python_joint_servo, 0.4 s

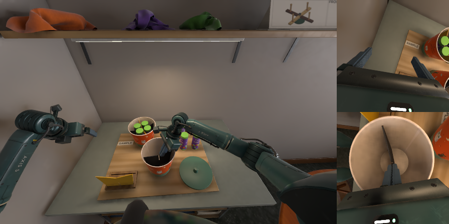R joints 46 30 -56 91 -107 82 -54, 455 -70 115, -8 43 -90, 98 19 0, 2. L joints 34 34 -18 104 -145 94 21, 554 288 228, 51 -3 -86, -5 -100 1, 110. Torso joints 485. Base. Camera 114 -20 628, 78 -19 -59, -23 -97 0
right.servo_j([0.804, 0.515, -0.976, 1.584, -1.859, 1.431, -0.938])
right.gripper.move(0.002)
left.servo_j([0.595, 0.601, -0.315, 1.813, -2.523, 1.648, 0.361])
left.gripper.move(0.110)
torso.move(0.485)
base.move(0.000, 0.000, 0.000)

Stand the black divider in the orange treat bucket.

right.servo_j([0.803, 0.515, -0.976, 1.583, -1.860, 1.430, -0.939])
right.gripper.move(0.018)
